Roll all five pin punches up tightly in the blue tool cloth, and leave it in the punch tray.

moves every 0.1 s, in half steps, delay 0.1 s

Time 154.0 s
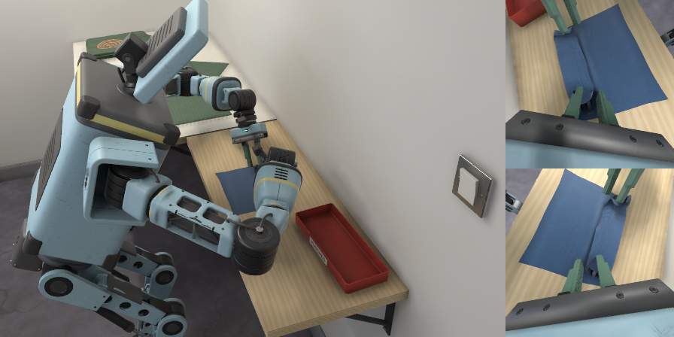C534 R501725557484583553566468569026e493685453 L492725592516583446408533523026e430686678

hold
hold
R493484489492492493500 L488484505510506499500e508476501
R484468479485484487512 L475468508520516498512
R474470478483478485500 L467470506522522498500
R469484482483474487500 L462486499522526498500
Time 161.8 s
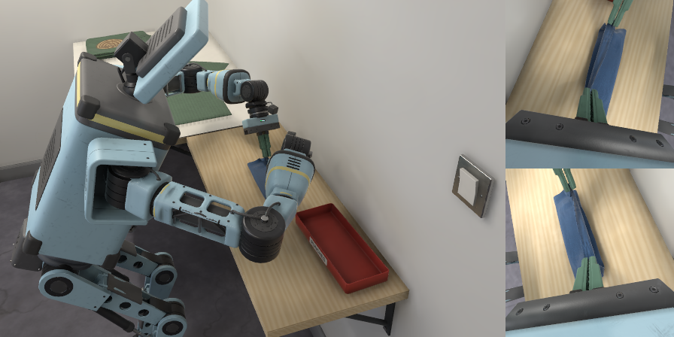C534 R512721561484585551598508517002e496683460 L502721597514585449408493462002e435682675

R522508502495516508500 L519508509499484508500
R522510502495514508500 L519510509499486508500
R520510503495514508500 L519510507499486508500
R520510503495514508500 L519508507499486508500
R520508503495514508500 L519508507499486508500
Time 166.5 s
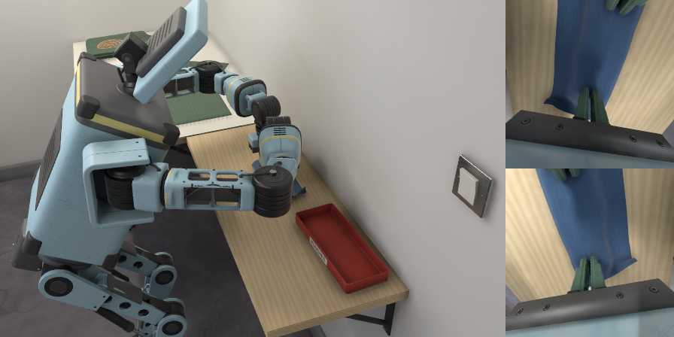C534 R510729563500600499596500528006e503673486 L502730593500600500404500472006e455672655

R475504492 L476504494
R475504492 L473504492500500500500
R475504492 L473504492
R475504492 L475504492
R475504492 L475504492
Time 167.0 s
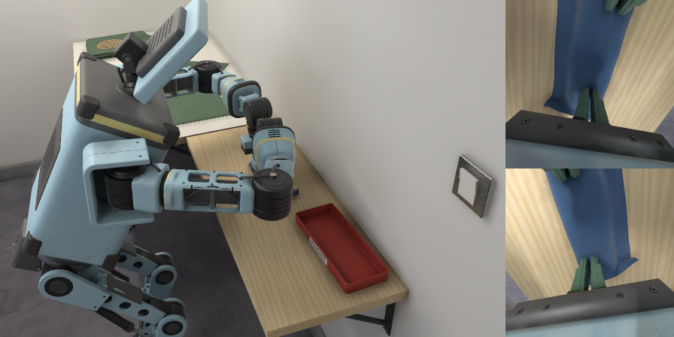C534 R503729561500600500596500528006e503674484 L495730591500600500404500472006e454673657

R475502492 L476500494
R478496494 L480494495
R492482499e502484498 L494480500e500482502
R510472503 L512470503
R529480508 L529478508
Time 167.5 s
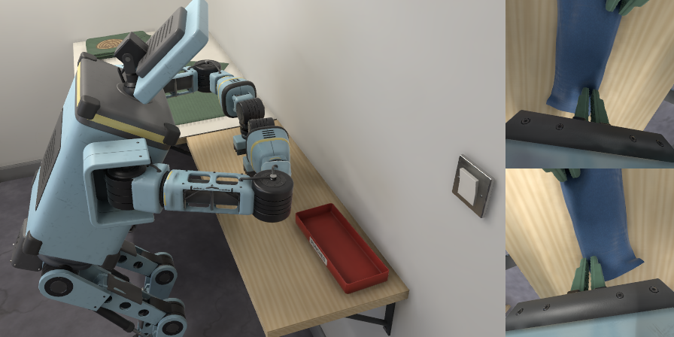C534 R498728559499600499596501528006e503673482 L490728590500600500404500472006e453672658

R539496511 L537496511
R529512508 L529512508
R512520503 L512522503
R498522498 L498524500
R490518497 L490520497
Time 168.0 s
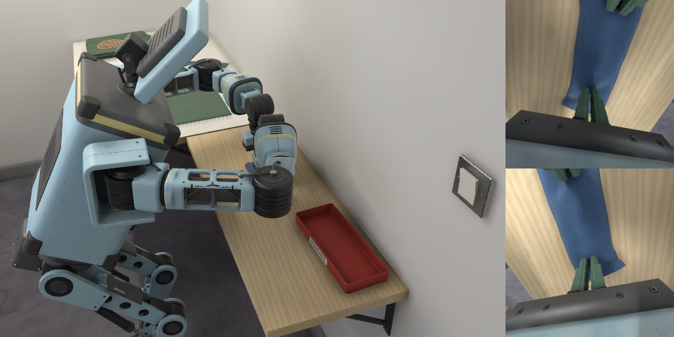C534 R505727561499600499596501528006e503672484 L497728592500600500404500472006e454671657

R484510497 L484510495
R478504494 L478504494
R475504492 L474504494
R475504492 L473504492
R475504492 L473504492
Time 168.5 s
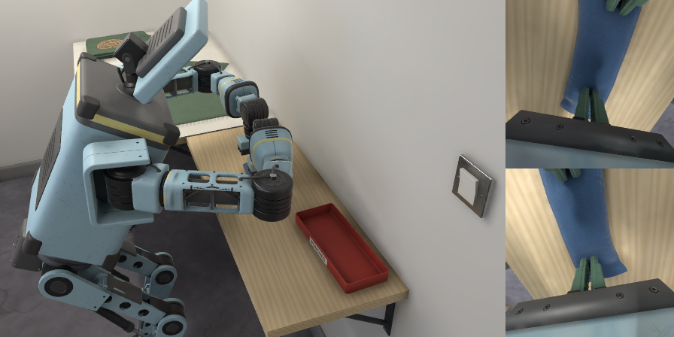C534 R500729560500600499596501528006e503674483 L493730590500600500404500472006e453673658

R473504492 L474504494
R473504492 L474504494
R476500494 L474502494
R484486497e500486496 L484486495e502486502
R496472498500500500540 L496470498500500500540
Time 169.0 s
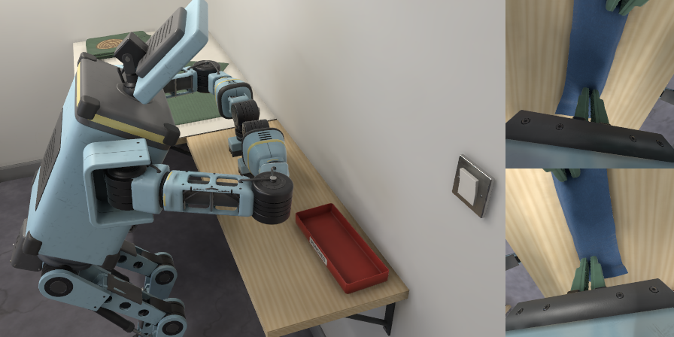C534 R494729558500600499596501528006e503674481 L486729588500600500404500472006e452673659

R506466500500500500540 L504466500500500500540
R510470503500500500540 L510470503500500500540
R514476505500500500540 L516474505500500500540
R516480505500500500540 L516480505500500502540
R510488503500500500527 L510490503500500502528
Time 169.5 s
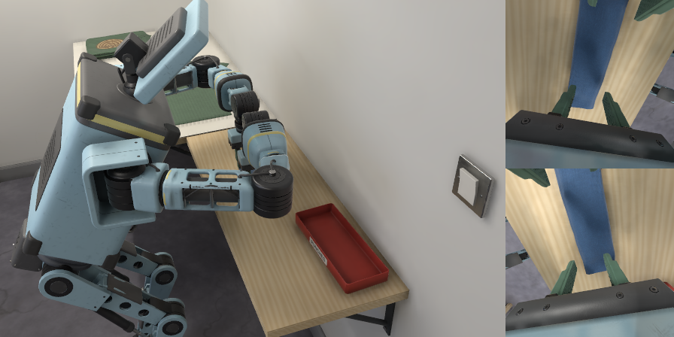C534 R495722558500600500596500528058e503669482 L487722589501600500404500472058e453669659

hold
hold
hold
hold
hold
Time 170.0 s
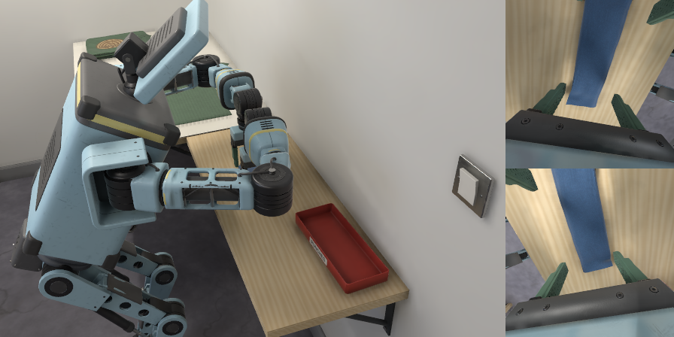C534 R496720559500600500596500528085e503669482 L488720589500600500404500472086e453668659

R504522500 L502520500500500500497
R506542502 L504540502
R504544502 L502544502
R502534502 L500538502
R500532500 L500532500
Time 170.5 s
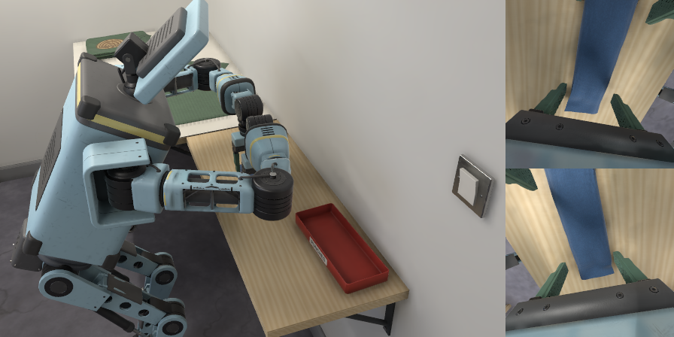C534 R497727559500600500596501528085e503672482 L489727589500600500404499472083e453672659

R500530500 L500528500
R500518500 L500518500
hold
hold
R500500500500500500481 L500500498500500498484
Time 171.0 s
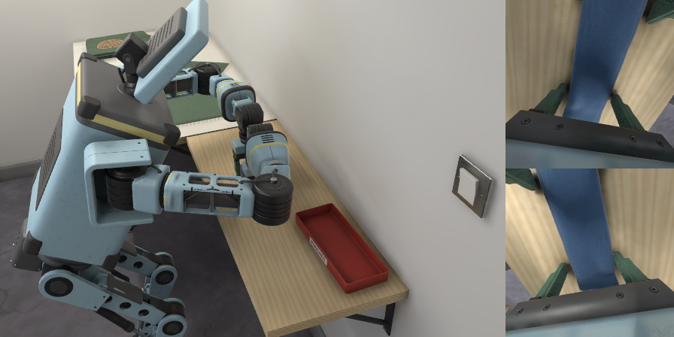C534 R497733559500600500596500528085e503676482 L489733590500600500404499472083e453675658

hold
L498500500
hold
hold
hold
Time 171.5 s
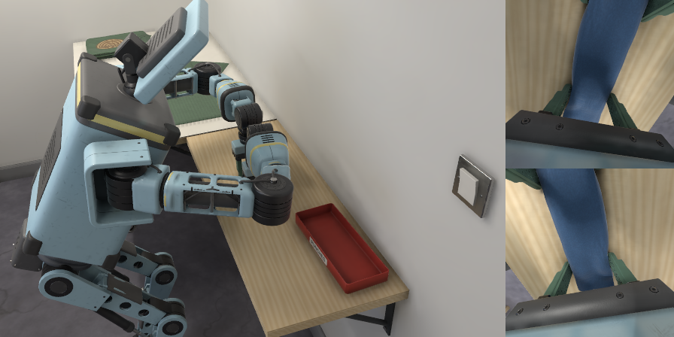C534 R497733559500600500596500528066e503676482 L489733589500600500404500472067e453675659

hold
hold
hold
hold
hold
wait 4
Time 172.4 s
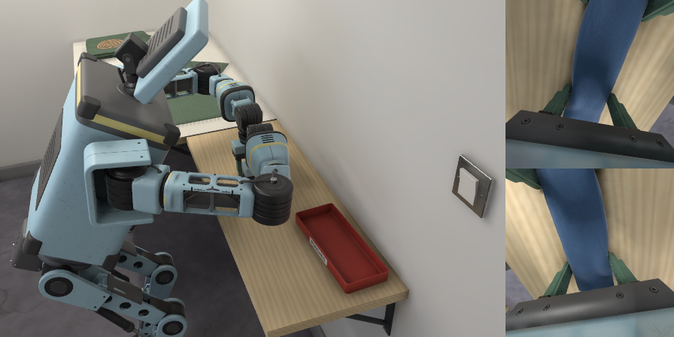C534 R497733559500600500596500528066e503676482 L489733589500600500404500472067e453675659

hold
hold
hold
hold
hold
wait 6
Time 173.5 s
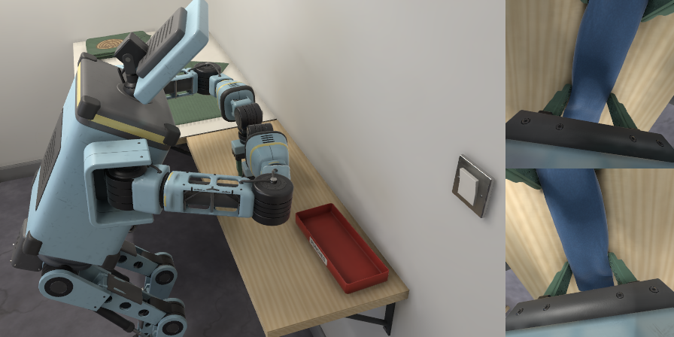C534 R497733559500600500596500528066e503676482 L489733589500600500404500472067e453675659

hold
hold
hold
hold
hold
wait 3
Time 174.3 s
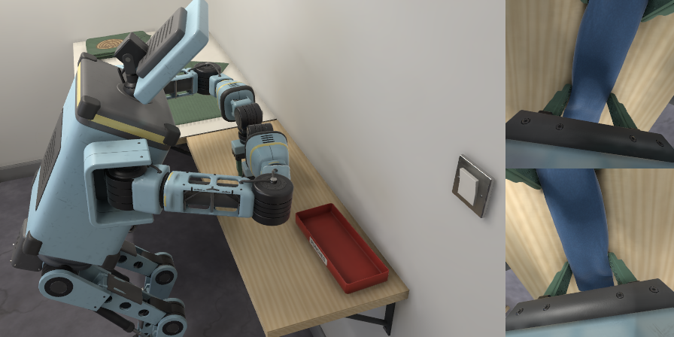C534 R497733559500600500596500528066e503676482 L489733589500600500404500472067e453675659

hold
hold
hold
hold
hold
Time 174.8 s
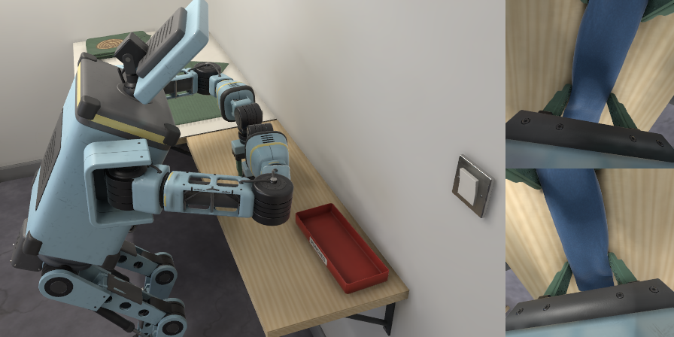C534 R497733559500600500596500528066e503676482 L489733589500600500404500472067e453675659

hold
hold
hold
hold
hold
hold
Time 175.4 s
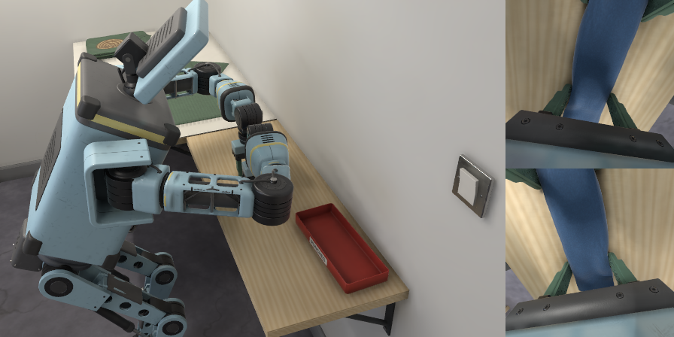C534 R497733559500600500596500528066e503676482 L489733589500600500404500472067e453675659

hold
hold
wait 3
R500500498500500500490 L500500500500500500490
R498500498
R498500500 L498500500500500500497
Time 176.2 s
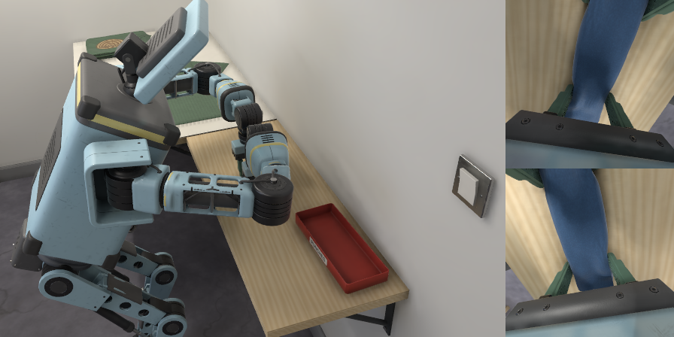C534 R497733559500600500596500528057e503676482 L489733589500600500404500472057e453675659

R500500500500500500497
R500500500 L500500500
hold
R500500500500500500490 L500500500500500502490
R500500500500500500490
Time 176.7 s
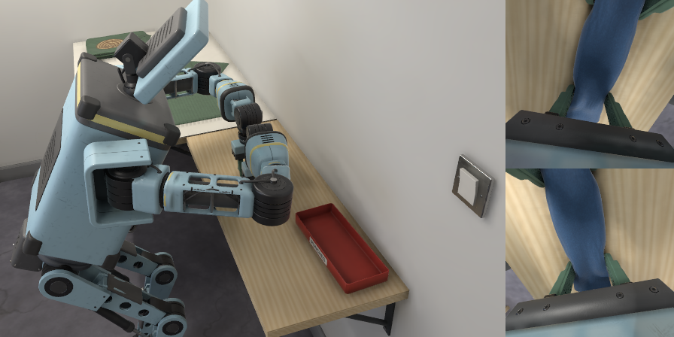C534 R497733559500600500596500528047e503676482 L488733589500600500404500472048e453675659

R498500500 L500500500
hold
R500500500500500500493 L500500500500500498492
L498498500
R498498500500500500490 L500498500500500500496
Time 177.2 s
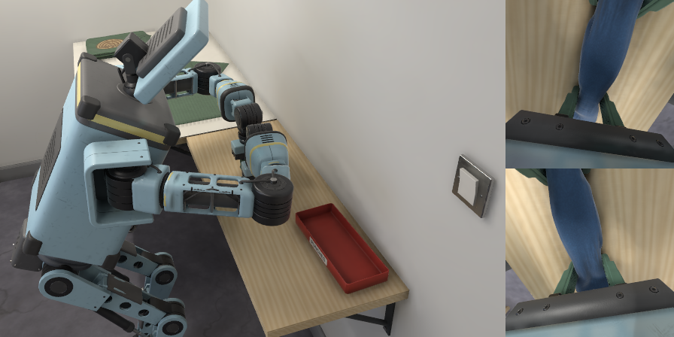C534 R497732559500600500596500527038e503676482 L488733589500600500404500472038e453675659

L500496498
R500496500500498500497 L500496500500500500497
R500494500 L500494500
R500492500500500502500 L500492500
R500490500 L500490500e502488498
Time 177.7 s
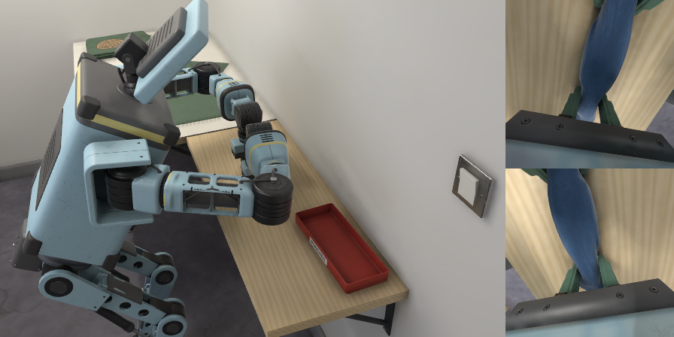C534 R497732559500600500596500528031e503675482 L488731589500600500404500473031e453675659

R500490500500500500497 L500490500500500500497
R498492500 L500494500
R498496500500500500490 L500496500500500500490
R500496500500500500490 L500496500500500500490
R502500500500500500493 L500498500500500500492
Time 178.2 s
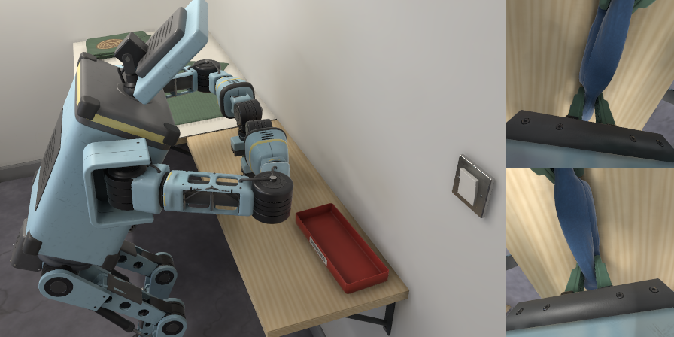C534 R496729559500600500596501527019e503674482 L488729589500600500404500473019e453673659

R502498500 L500498500
L500500500
R502500500
L500500500
hold
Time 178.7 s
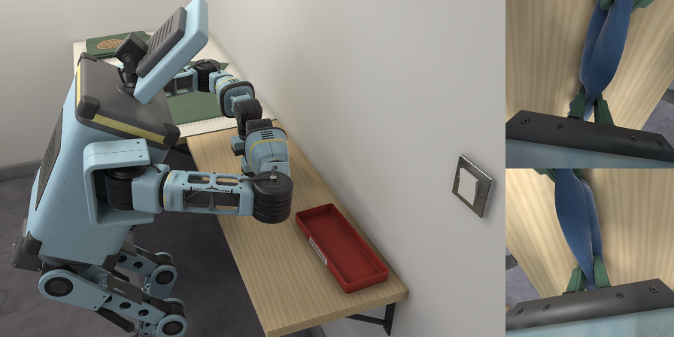C534 R496729559499600500596501528016e503674482 L488729589500600500404500472016e453672659

hold
hold
hold
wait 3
R500494500 L500494500
R500486500 L500486500
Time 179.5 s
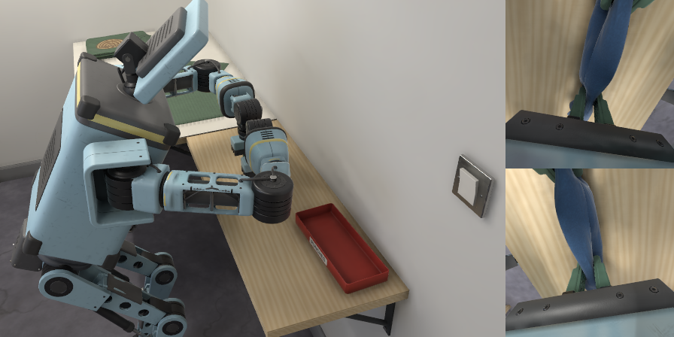C534 R496729559499600500596501528016e503674482 L488729589500600500404500472016e453672659

R500482500e502480500 L500482500
R500482500e502480500 L500482500
R500480500e500492500 L500480500
R500478500500502500500e500492500 L500478500
R502470498 L504470498
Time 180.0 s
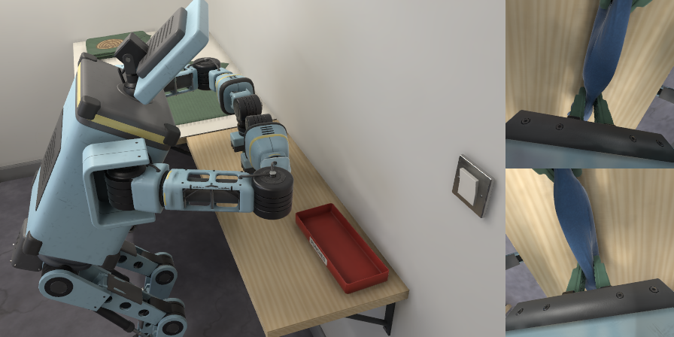C534 R497725559500600500596500527016e503671482 L488725589500600500404500473016e453670659

R506460496 L506462496
R513454493 L509456493
R519456489 L515456491
R533464482500498500500 L529464484
R546478475500496500500 L542476475500498500500
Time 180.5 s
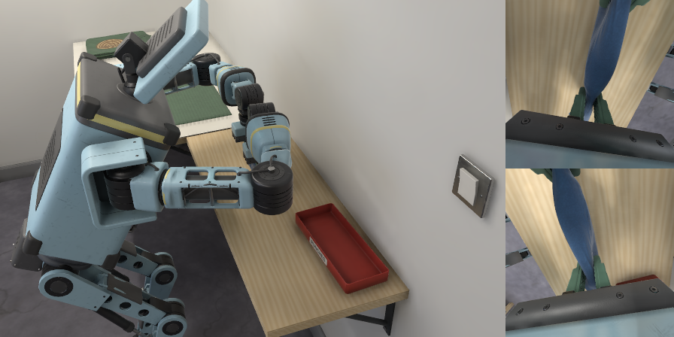C534 R499715557500600500596500527016e503666480 L490715588500600500404500473016e454665657

R552488470500496500500 L548486470500496500500
R555494468 L553492468
R554496470500496500500 L553496468500496498500e524490452
R554496470 L550498470500496498500e524490450
R554496470498496498500e497494482 L552496470500496498500e520494449
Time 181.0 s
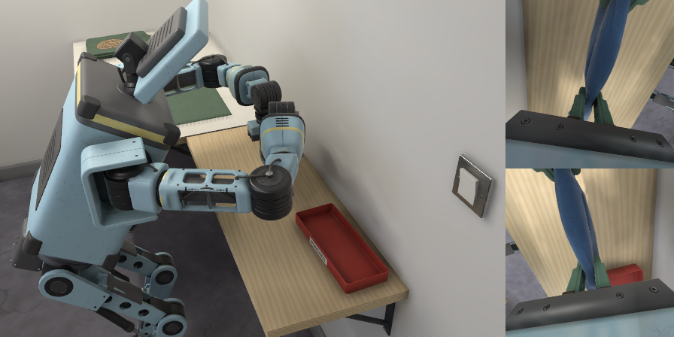C534 R513712550499600500595501530016e502665474 L503712580500600500405500470016e461663645

R555498468e497492484 L552496470500496500500e518498447
R556494470500496498500 L553494468e518494441
R552498470 L550498470500496498500e519496439
R546496473500498500500 L546496473500496498500e512496447
R538496479500498500500 L536498479e509498455
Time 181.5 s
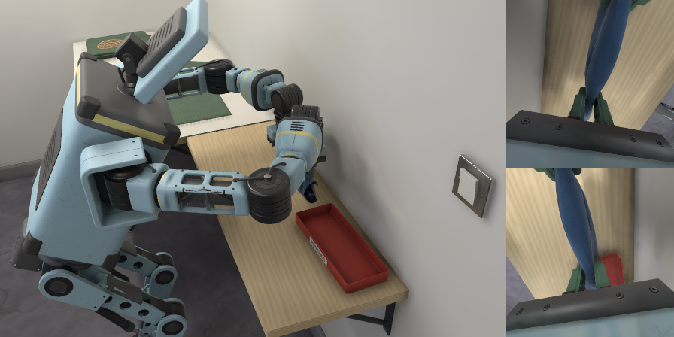C534 R528711542500600500594500533016e501664470 L518711571500600500406500467016e467662629

R523498488 L519498487e506498472
R506498496 L506498496e503498490
hold
hold
hold
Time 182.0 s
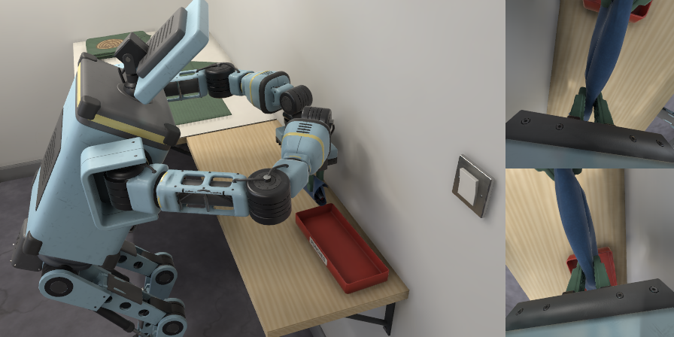C534 R534711539500600500594500534016e501664469 L523711568500600500406500466016e468661623

hold
hold
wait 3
B500498500
B500497500
B500496500
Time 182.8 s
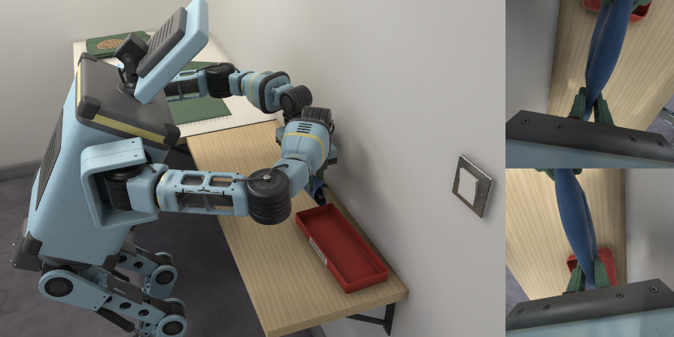C534 R534711538500600500594500534016e501664469 L523711568500600500406500466016e468662623

B500495500
B500494500
B500494500
B500493500
B500492500
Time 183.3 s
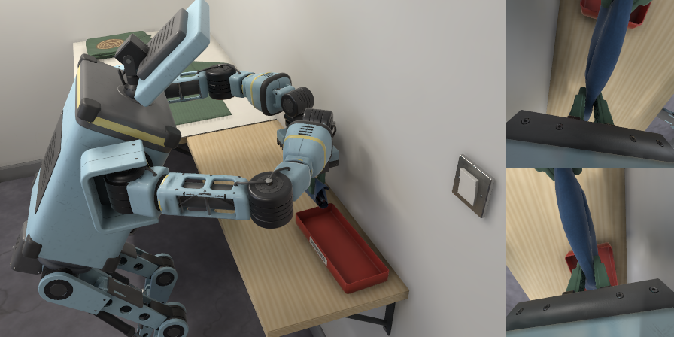C534 R535711535500600500594500534016e502664466 L524711565500600500406500466016e469662620

B500491500
B500490500
B500490500
B500490500
B500490500
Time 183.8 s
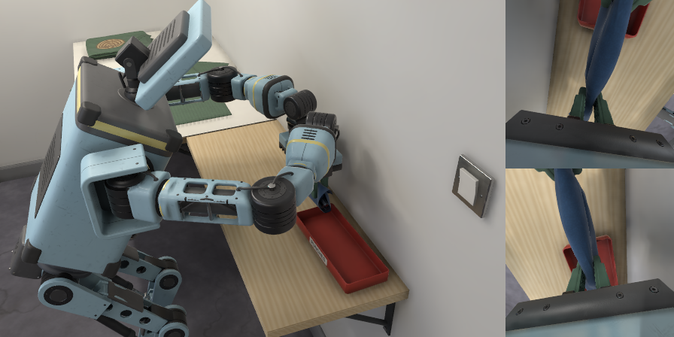C534 R536711530500600500594500534016e503664461 L525711560500600500406500466016e470662615

B500489500
B500489500
B500490500
B500490500
B500490500
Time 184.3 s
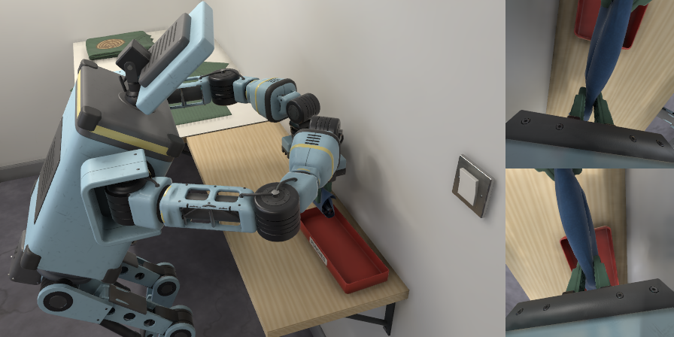C534 R538711525500600500594500534016e505664456 L527711554500600500406500466016e472662609

B500491500
B500491500
B500492500
B500492500
B500493500
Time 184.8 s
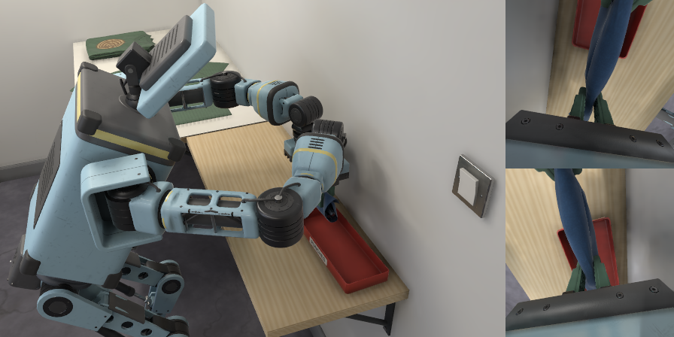C534 R539711520500600500594500534016e506664451 L528711550500600500406500466016e473662605

B500494500
B500496500
B500497500
B500497500
hold
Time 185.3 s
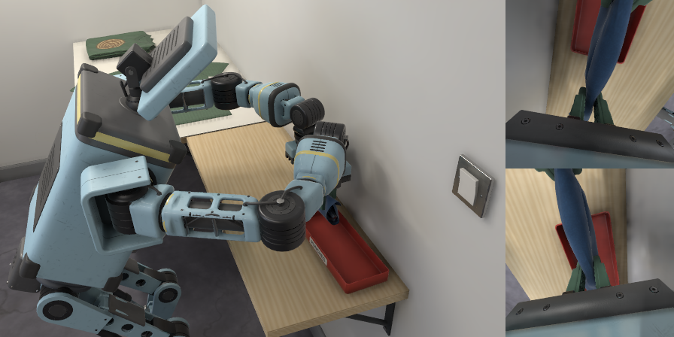C534 R540711518500600500594500534016e507664448 L529711547500600500406500466016e474662602

hold
B500499500
B500498500
B500497500
B500496500
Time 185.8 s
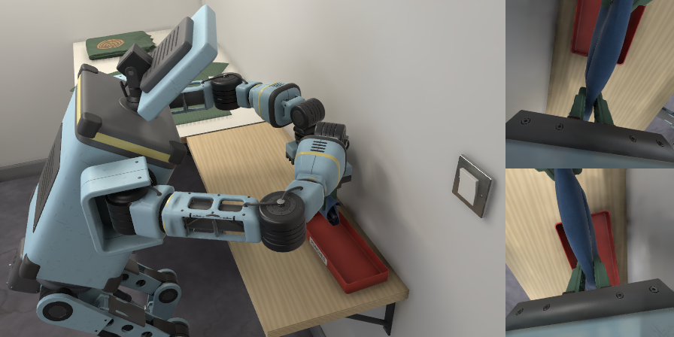C534 R540711517500600500594500534016e507664447 L529711547500600500406500466016e474662601

B501496500
B501495500
B500493500
B500492500
B500492500
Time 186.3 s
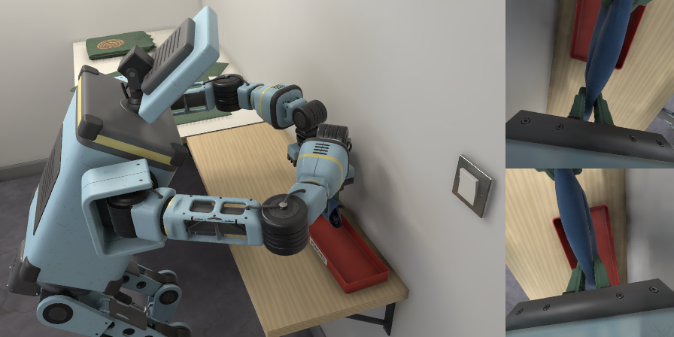C534 R541711514500600500594500534016e508664445 L530711544500600500406500466016e475662598

B500491500
B500491500
B500491500
B500490500
B500489500
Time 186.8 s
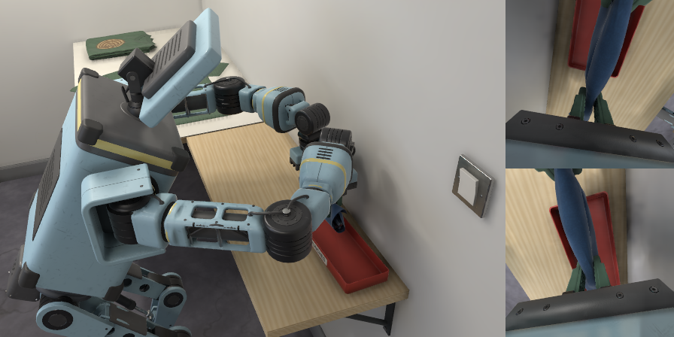C534 R542711509500600500594500534016e510664440 L532711539500600500406500466016e476662594

B500489500
B500490500
B500490500
B500490500
B500490500
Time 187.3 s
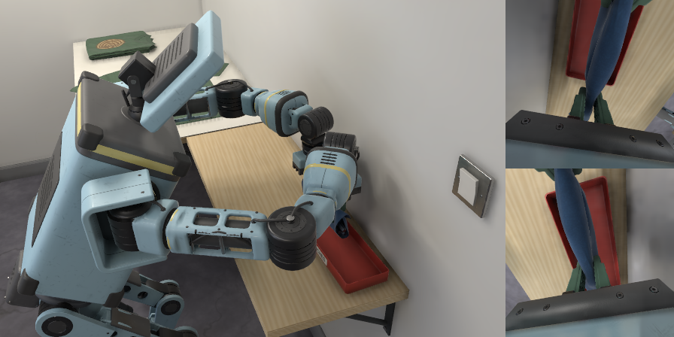C534 R544711504500600500594500534016e511664434 L533711533500600500406500466016e478662588

B500490500
B500491500
B500492500
B500492500
B500493500
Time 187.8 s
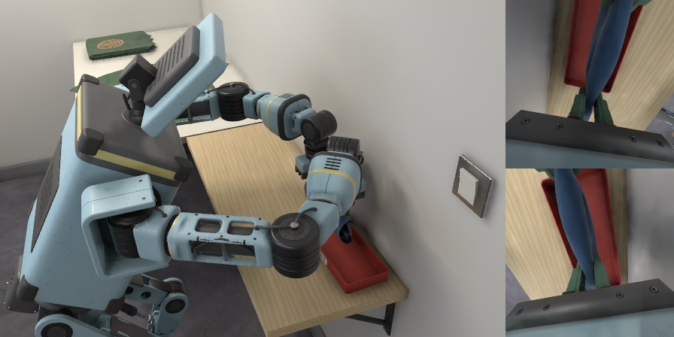C534 R545711499500600500594500534016e513664429 L535711528500600500406500466016e479662583

B500494500
B500495500
B500496500
B500497500
hold
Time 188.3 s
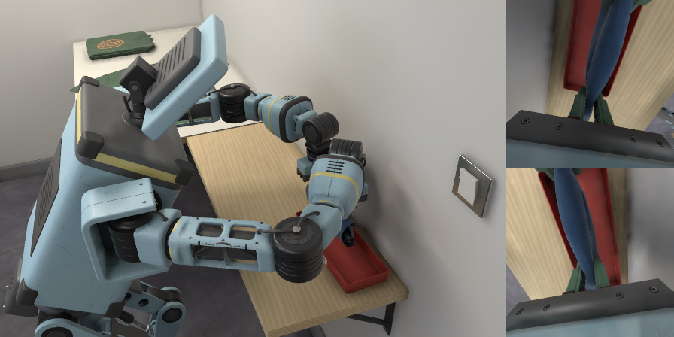C534 R546711496500600500594500534016e513664426 L535711526500600500406500466016e480662580

hold
B500499500
B500498500
B500496500
B500494500
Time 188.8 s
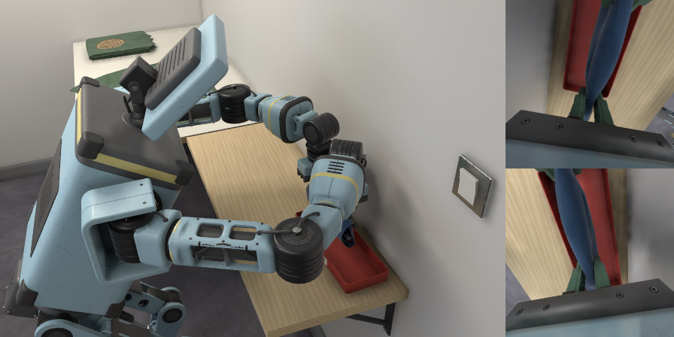C534 R546711495500600500594500534016e514664426 L536711525500600500406500466016e480662580

B500492500
B500492500
B500491500
B500490500
B500490500
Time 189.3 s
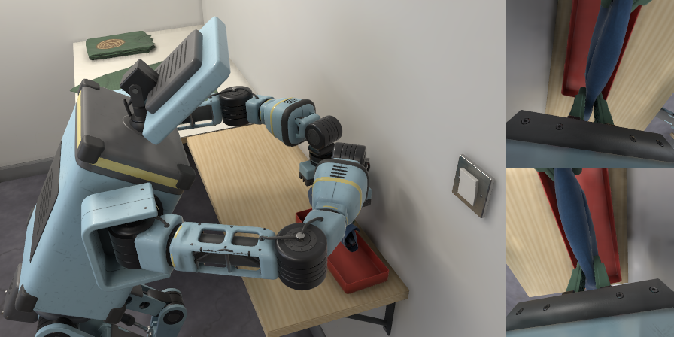C534 R548711491500600500594500534016e515664422 L537711521500600500406500466016e482662576

B500490500
B500491500
B500492500
B500493500
B500494500
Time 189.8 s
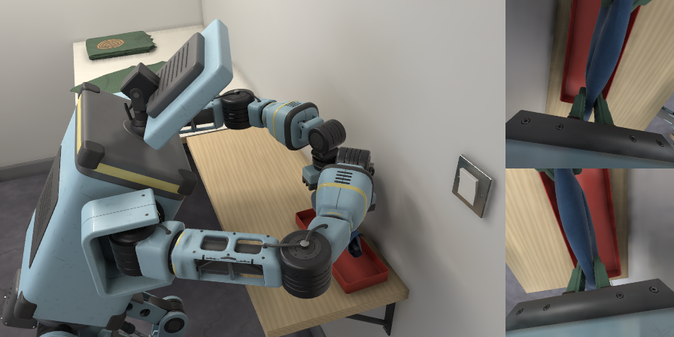C534 R549711486500600500594500534016e516664417 L538711516500600500406500466016e483662571

B500495500
hold
hold
hold
hold
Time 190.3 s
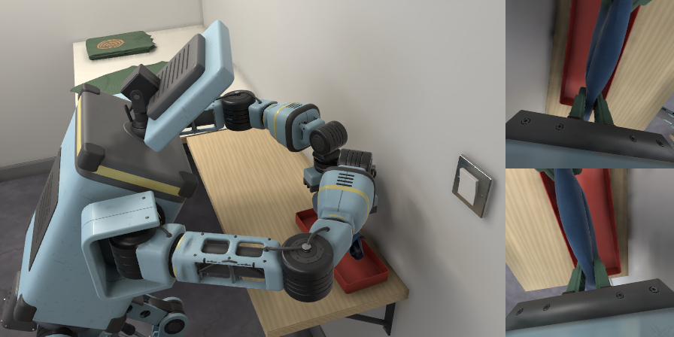C534 R549711484500600500594500534016e517664415 L539711514500600500406500466016e484662569

hold
R506514496500498498500 L506514496500498498500
R514532497502498496500 L513532493500498496500
R514540497502498496500 L513540493500498496500
R508538499500498496500 L508538499
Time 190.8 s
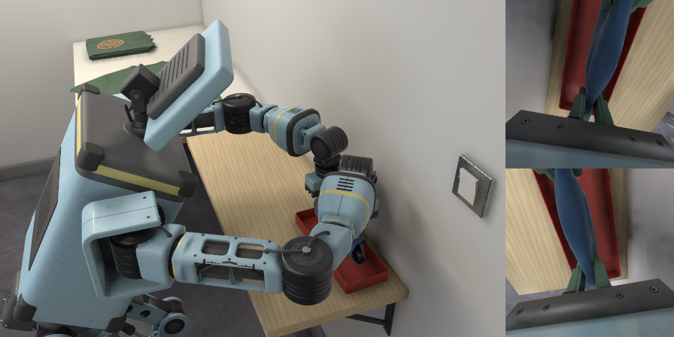C534 R551716484501600501594499535016e517666414 L540716513502600500406502465016e484664567

R506536502 L506538502500500498500
R508532505500500498500 L508534503502500498500
R512524505 L512524505
R516514503 L516514505500500498500
R516508505 L516508507
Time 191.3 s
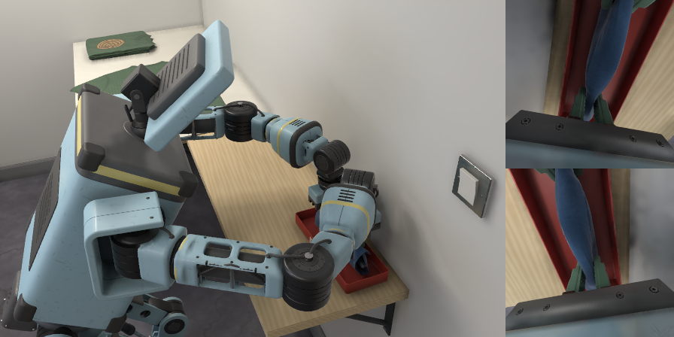C534 R554725485503600501594497535016e517671415 L543725514503600501407503465016e484669566

R516508507 L518508507
R518508507 L519508507
R517506507 L518506505
R512502505 L510502503
hold
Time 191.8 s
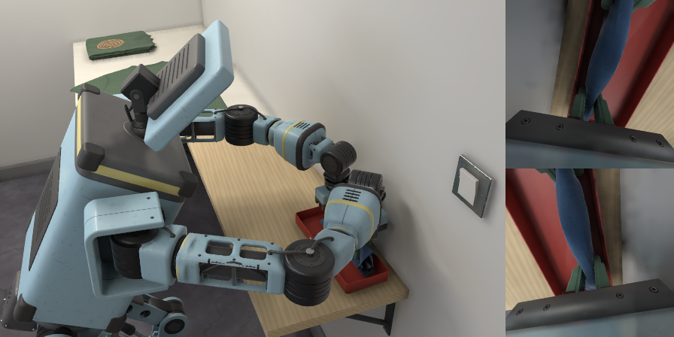C534 R558727487503600501593497535016e518672419 L548727516503600501407504465016e484670562

L500500502
hold
hold
R498500500500500498510 L498500500500500500510
R496502498500500500508 L496502498500500500508
